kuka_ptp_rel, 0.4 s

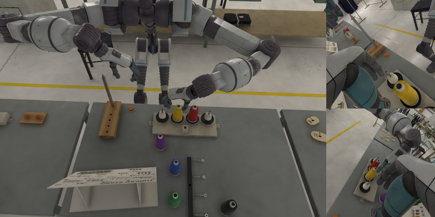R joints 131 59 -84 132 114 -62 -12, 482 -78 1126, -1 0 -100, 9 100 0, 54, tips 21 21 154, 34 95 155, 9 95 154. L joints 98 64 -68 121 112 -73 -54, 533 179 965, 1 0 -100, 28 96 0, 56, tips 21 -20 153, 34 -96 155, 10 -96 155. Torso joints 413. Base. Camera 1183 134 1850, -58 -2 -81, -5 100 0

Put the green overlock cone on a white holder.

R: PTP_REL {A1 0.15, A2 0.50, A3 0.25, A4 0.31, A5 0.20, A6 -0.03, A7 0.08}
R: GRIP(53.5)
L: PTP_REL {A1 2.14, A2 -5.53, A3 -1.05, A4 -10.38, A5 -4.05, A6 2.79, A7 6.63}
L: GRIP(56.8)
